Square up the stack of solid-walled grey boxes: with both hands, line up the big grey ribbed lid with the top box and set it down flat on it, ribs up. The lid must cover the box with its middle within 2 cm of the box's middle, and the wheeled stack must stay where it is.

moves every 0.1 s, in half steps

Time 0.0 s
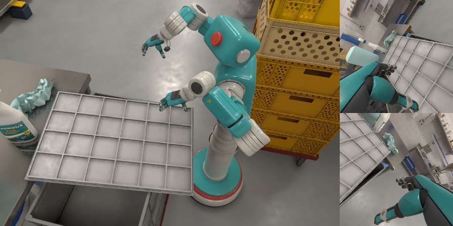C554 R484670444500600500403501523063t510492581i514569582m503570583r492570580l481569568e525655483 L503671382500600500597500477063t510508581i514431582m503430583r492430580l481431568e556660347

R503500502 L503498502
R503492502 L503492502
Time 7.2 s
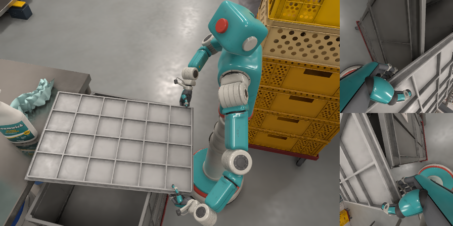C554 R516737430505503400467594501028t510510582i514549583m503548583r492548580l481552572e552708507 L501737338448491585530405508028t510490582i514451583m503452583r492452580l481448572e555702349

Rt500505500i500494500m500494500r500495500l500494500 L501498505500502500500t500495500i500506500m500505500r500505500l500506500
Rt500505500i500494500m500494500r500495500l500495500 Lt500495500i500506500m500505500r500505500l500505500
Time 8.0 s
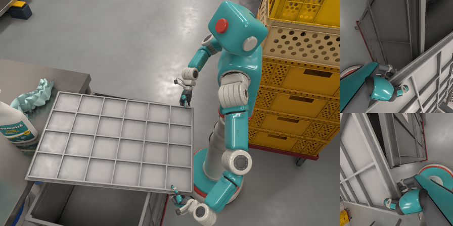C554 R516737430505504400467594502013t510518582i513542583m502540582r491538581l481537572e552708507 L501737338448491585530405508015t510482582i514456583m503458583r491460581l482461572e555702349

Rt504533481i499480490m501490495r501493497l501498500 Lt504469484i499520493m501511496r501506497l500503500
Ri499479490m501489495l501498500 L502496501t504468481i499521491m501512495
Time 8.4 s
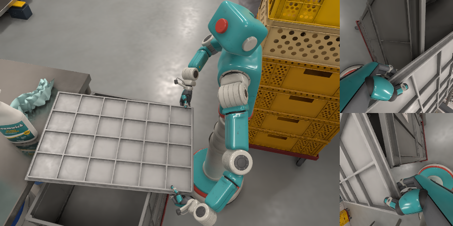C554 R516737430506504400467594502012t512518582i515541583m504540582r492537581l482536572e552708507 L501737338448491585530405508012t512480582i515457583m504459583r492461580l482463572e555702349

R521498508500496500500t500524489i498484494m499492497r501495498 L535498504499506502500t502471484i498520491m499510495l501502499
R527498509500494500500i498485494m499493497 L543498507499508502500t503468481i498521490m499511495
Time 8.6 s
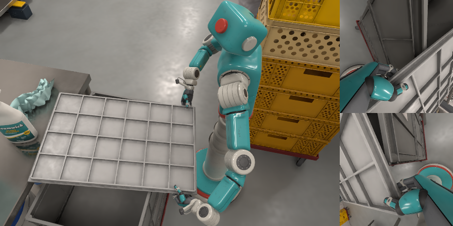C554 R518736431507504400467594501013t511518582i513541583m503539583r492537581l482535572e553708507 L505737339450491586531405508012t512480582i516457583m503459583r492461580l482463572e557702349

R532498510500492500500t501528486i499483492m500492496l501498499 L551502508500510500500m500511495
R533500511501490498500t502531484i501482492m500491496 L556504508497512501500t500475488i498517493m501508496r500504498l501501500
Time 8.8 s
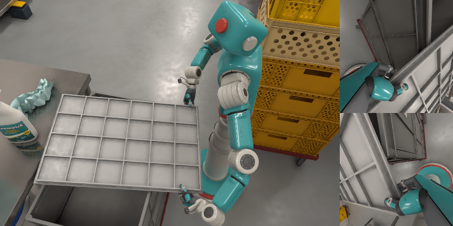C554 R521737432510504401467594500012t511518582i512541583m502539583r492537581l482535572e554707509 L510737340454491588531405507012t511480582i513457583m502459583r492461580l482463572e560702350

R533502511501490498500t503533481i501480490m501490495r500494497 L562506509497514501500t501473486i500518493m502509496r501505498
R536502510500490500500 L568506508498516499500t502471484i499519492m501510496
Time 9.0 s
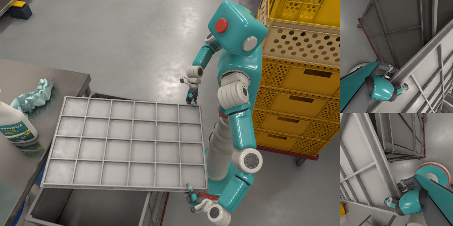C554 R525737433514504401468595500012t511518582i513541583m503539583r492537581l482535572e556706510 L517738341458492591532405506012t512480582i516457583m503459583r492461580l482463572e564702350

R538504511502488501500 L572508508498518499500t500476489i498516494m500508497r501504498
R538506511503486499500l501499500 L573512511497520501500t499476489
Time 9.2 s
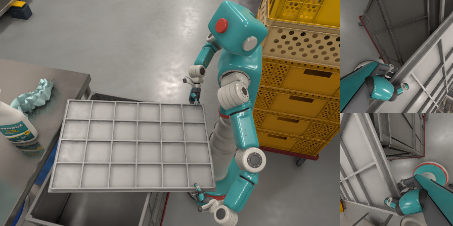C554 R529738434519505402467594499012t511518582i513541583m504539583r491537580l482535572e558706511 L524740341464493593532405505013t512480582i516457583m503459583r492461580l482463572e566701351

R533508511503484499500 L574512512497524501500m500508496l501501500
R527506509501482498500 L576510513497528501500t499475488i498517493m501509496l502501499
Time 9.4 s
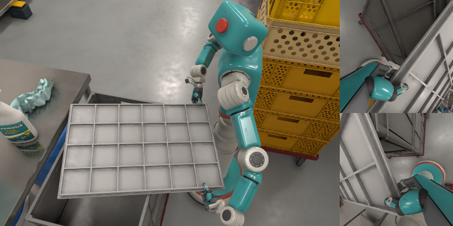C554 R532738435523506403468595498012t511518582i513541583m504539583r491537580l482535572e559705512 L530741342470494595532405504012t512480582i514457583m502459583r492461580l482463572e568701351

R518498509500484496500 L567498512496526495500t500472485i499519492m501510495l502502499
R508488507498486487500 L549482511495522490500t501468482i500519492l500501499
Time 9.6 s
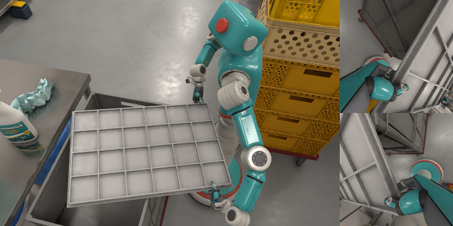C554 R534738436530505405470595496012t511518582i513541583m504539583r491537580l482535572e558704513 L539740344481496598531405502012t512481582i513458583m503460583r492462580l483463572e570700351

R496482507498486485500 L532470512495522485500t501467481m500510495l498500500
R484478507496486484500 L522462513494522483500e527456490
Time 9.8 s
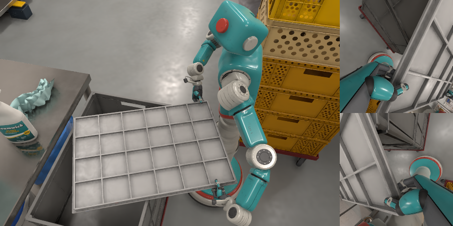C554 R533736437535502406476597494012t511518582i513541583m504539583r491537580l482535572e557703513 L542737345489499599525403502012t512481582i514458583m503460583r492462580l482463572e574697351

R469482512498482487500 L520468526495524485500i499519491e523454488
R447490522500476493500 L519484542497530493500e520462493
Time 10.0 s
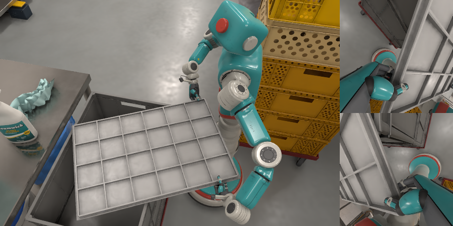C554 R531735438539500408480598492012t511518582i513541583m504539583r491537580l482535572e554703512 L544734346495501600521402502012t512480582i514458583m502460583r492461580l481463572e576692349

R431496529499472497500 L515494556500530500500i499520491l501501500e516468496
R424498534500472500500 L510496564500524500500e517468499
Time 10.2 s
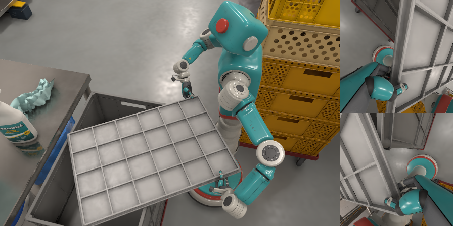C554 R522735442551500414483598490012t510518582i513541583m504539583r491537580l482535572e548703510 L546734353508501600521402499012t511480582i512457583m502459583r492461580l481463572e578688349

R424498534500476500500 L506498567500518500500t501469482m501512494r500505498l502503499e514470499
R428498531499478502500 L502500567500512500500e512474500
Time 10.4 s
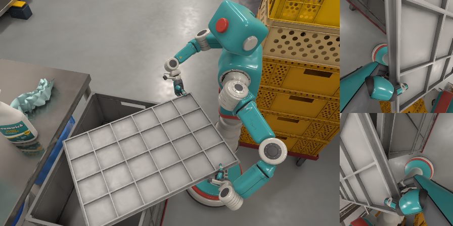C554 R514735446558500418484598488012t510518582i513541583m504539583r491537580l482535572e542702506 L546734360514501599521402498012t511480582i513457583m503459583r492461580l481464572e580685349

R434498528499480502500 L498500562502506501500e503470495
R442500523500482500500 L498500557502504501500e499474495
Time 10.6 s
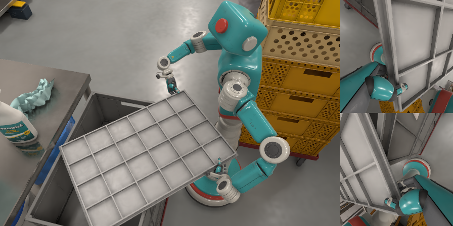C554 R509735449562500422484598487012t511518582i513541583m504539583r491537580l482535572e537701502 L546734364515501599521402497012t511480582i513457583m503459583r492461580l482465571e581682349

R452500518500486500500t502533482i500481491m499491496r501494497l501498499 L499500548t500469482r501506498l500499500e492480493
R461498514500490500500 L499500541e492478493
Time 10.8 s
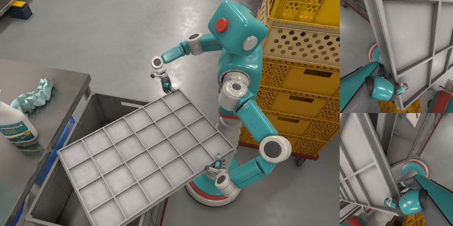C554 R503735451567499426485598486012t510518582i513541583m503539583r491537580l482535572e532700496 L546734370516500599521402497012t511480582i513457583m503459583r492461580l482465571e580680348

R474498508500494500500 L499500529e488486493
R489498503 L500500516
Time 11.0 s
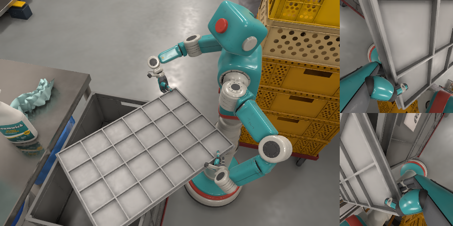C554 R500735452568499427485598486012t510518582i513541583m502539583r491537580l482535572e528699493 L546734373516500599521402497012t511480582i513457583m503459583r492461581l482464571e580678348

hold
hold
hold
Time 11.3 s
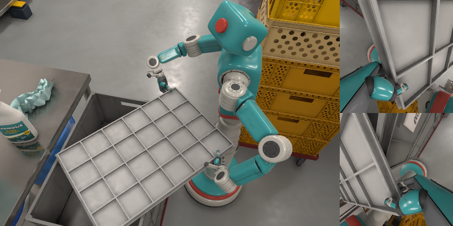C554 R500735453568499427485598486012t510518582i513541583m502539583r491537580l482535572e528699492 L546735373516500599521402497012t511480582i513457583m503459583r492461581l482464571e579678348

R505498499t501526488i500485494m501494498r501495498 Lt499475488i500515494m500509496r500505498
Rt500510497i500495498m500498499r500498499l500499500 L498500499500498500500t499491498i500505499m500503499r500502499
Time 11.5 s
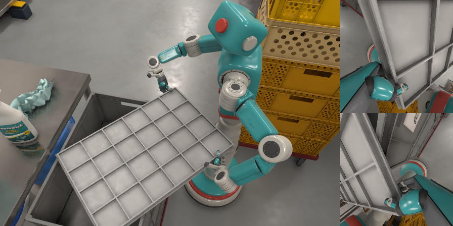C554 R500735453568499427485598486013t510518582i512541583m502539583r491537580l482535572e528699492 L546735373516500599521402497012t511480582i513457583m503459583r492461581l482464571e579678348

R513498501500506500500t500499500i500501500m500501500r500501500l500501500 L491500492500494500500t500501500i500499500m500499500r500499500l500499500
R524496503500512500500t500497500i501503500m500503500r500503500l500503500 L481498481500488500500t500503500i500497500m500497500r500496500l500497500
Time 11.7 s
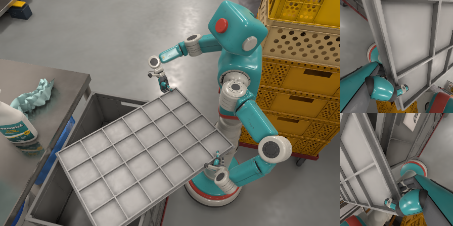C554 R501735453566499425485598486015t510516582i513543583m501541583r491538580l481536572e529699493 L544735371513500599521402497015t511482582i513456583m503458584r492460581l482464571e579678348

R534496506502520501500t500495500i500505500m500505500r500505500l501503500 L467498469500480500500t501504500i500495500m500495500r500494500l499494500
R541496506502528501500t500489499i500512499m500513499r500516499l501519499 L456498457500474500500t500511499i500488499m500487499r500487500l499487501
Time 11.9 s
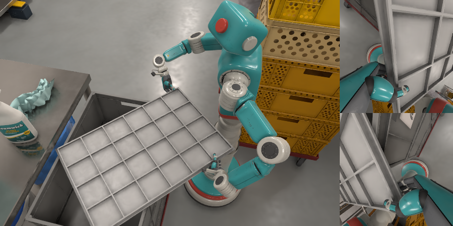C554 R505735453560500420483598488021t510514582i513546583m502544583r491541580l482538572e534700499 L540735368505500600521402499020t511484582i513453583m503455584r492456581l481460571e578679347

R547498500500540500500t500492500i501511499m501511499r501514500l500517500 L445498448499466502500t499509500i500491500m500490499r500490500l500487501
R551498493500546500500t500496500i501506500m501508500r501510500l500513500 L435498445499460502500t499506500i501495500m500494499r500492500l500489500
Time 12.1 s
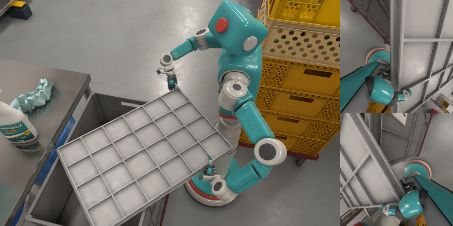C554 R508735453551500414482598490033t510509582i513552583m502551582r491551580l482550573e541701506 L536735364496500600521402501033t511490582i513447583m503448583r492450581l481452572e576681346

R562498479500540500500m501502500l500504500 L427500440500456500500t499501500i501500500l501493500
R570498461499532502500 L421500437500454500500e473536498
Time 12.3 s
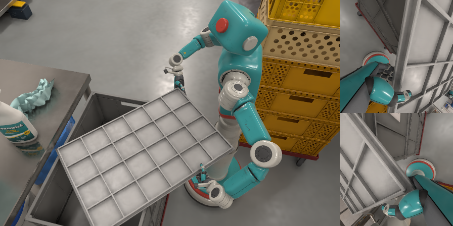C554 R513735451537501407481598493036t510508582i514554583m502553583r492554580l482554572e549701511 L527735357481500598521402504035t510492582i514446583m503447583r492447581l481447572e573683345

R562500447499534502500t500501500i500499500 L418498434500450500500i500501500e478550505
R548498440500540500500 L417498436500450500500e473550507
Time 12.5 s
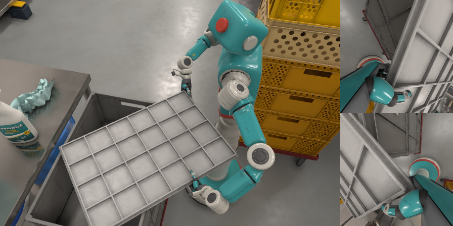C554 R521735444521501402479598497035t510509582i514553583m503553582r492554580l482554573e554700513 L516735348459500591519402508034t510491582i514447583m503447583r492447581l482445572e571688346

R538498437500542500500 L419498437500452500500e465544504
R534498436497540501500 L424498440499454502500e461536502
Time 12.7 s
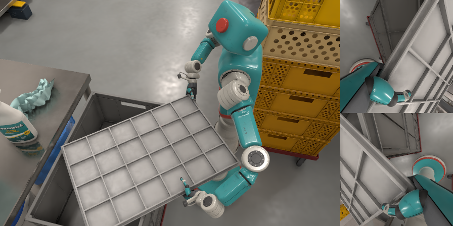C554 R523735439510502401479598499034t510509582i514553583m503553582r492554580l482554573e556702514 L509735343448500585518402511034t510491582i514447583m503447583r492447581l482445572e567693346

R531496441497536501500 L430498449499458502500e461526502
R526496448498532499500 L437498457500464500500e460520501
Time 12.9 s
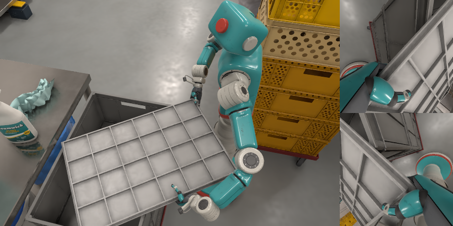C554 R527735431495500400479598501034t510509582i514553583m503553582r492554580l482554573e558705512 L499735336433500574516402514034t510491582i514447583m503447583r492447581l482445572e563696347

R520496459500528500500 L444496469500470500500e464516502
R515498467502524501500t500505500i500495500m500495500r500495500l500497500 L453498477500474500500t500495500i500505500m500505500r500505500l500504500e470512503
